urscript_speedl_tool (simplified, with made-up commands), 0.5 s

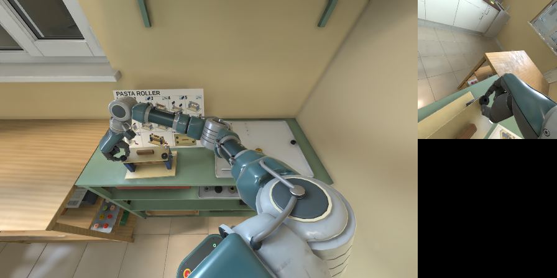R -357 491 312, 2 100 2, -84 3 -54, 9, tips 13 31 123, 15 65 125, 6 44 68, -10 40 61, -21 39 55. Base. Head -39 50. Camera 618, 0 77 64, 100 0 0

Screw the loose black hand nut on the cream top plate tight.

speedl(in_tool([0.002, 0.003, -0.003, 0.00, 0.00, 2.04]), a=5)
rq_move(255)
set_thumb([0.000, 0.000, 0.000])
set_index([0.000, 0.000, 0.000])
set_middle([0.000, 0.000, -0.008])
set_ring([0.000, 0.002, -0.003])
set_little([-0.002, 0.002, -0.007])
set_base([0.000, 0.000, -0.002])
set_head([0.00, 0.00])
